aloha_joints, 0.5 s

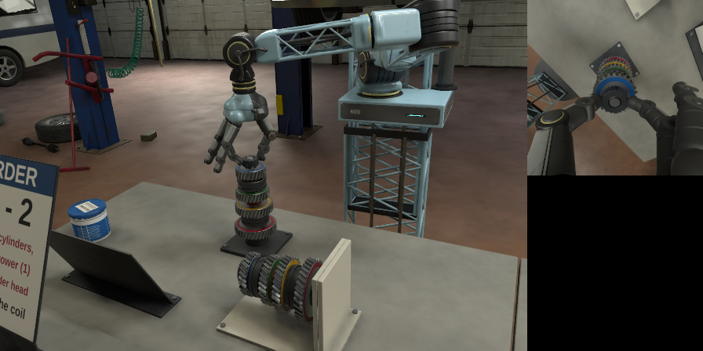R joints -33 71 -89 102 -109 -85 152, 683 -200 1198, 0 -1 -100, 75 -66 0, 39, tips 0 -33 176, 30 99 175, 0 30 178, -30 108 171. Torso joints 695. Base. Camera 1664 372 1628, -81 -44 -40, -45 89 -7
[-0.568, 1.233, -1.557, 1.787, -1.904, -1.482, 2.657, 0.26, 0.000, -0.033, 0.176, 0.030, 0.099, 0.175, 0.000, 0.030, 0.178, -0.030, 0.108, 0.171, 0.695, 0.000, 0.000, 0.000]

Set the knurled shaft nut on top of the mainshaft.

[-0.570, 1.250, -1.572, 1.788, -1.888, -1.499, 2.858, 0.28, 0.000, -0.034, 0.176, 0.030, 0.099, 0.175, 0.000, 0.030, 0.178, -0.030, 0.108, 0.171, 0.695, 0.000, 0.000, 0.000]
